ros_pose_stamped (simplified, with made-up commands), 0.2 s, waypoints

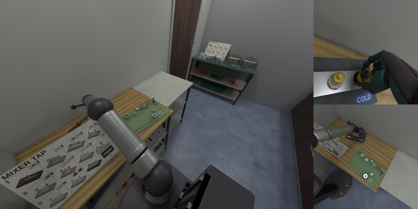R 816 -47 78, 4 7 -100, 97 -26 2, 14, tips 4 26 125, 24 65 125, 7 45 69, -10 42 61, -21 41 56. Base. Camera -4 89 756, 46 -56 -68, -77 -64 0
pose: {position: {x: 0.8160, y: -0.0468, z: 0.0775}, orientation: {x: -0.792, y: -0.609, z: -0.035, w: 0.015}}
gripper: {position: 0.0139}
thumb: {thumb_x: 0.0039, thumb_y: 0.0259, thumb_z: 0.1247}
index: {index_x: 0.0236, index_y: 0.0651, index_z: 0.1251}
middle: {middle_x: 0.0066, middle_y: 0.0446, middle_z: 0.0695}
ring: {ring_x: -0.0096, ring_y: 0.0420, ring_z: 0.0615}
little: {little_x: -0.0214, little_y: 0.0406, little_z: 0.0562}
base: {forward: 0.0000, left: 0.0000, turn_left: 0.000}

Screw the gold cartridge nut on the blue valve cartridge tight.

pose: {position: {x: 0.8160, y: -0.0467, z: 0.0777}, orientation: {x: -0.792, y: -0.609, z: -0.035, w: 0.015}}
gripper: {position: 0.0015}
thumb: {thumb_x: 0.0169, thumb_y: 0.0379, thumb_z: 0.1217}
index: {index_x: 0.0176, index_y: 0.0551, index_z: 0.1221}
little: {little_x: -0.0212, little_y: 0.0406, little_z: 0.0564}
base: {forward: 0.0000, left: 0.0001, turn_left: 0.000}
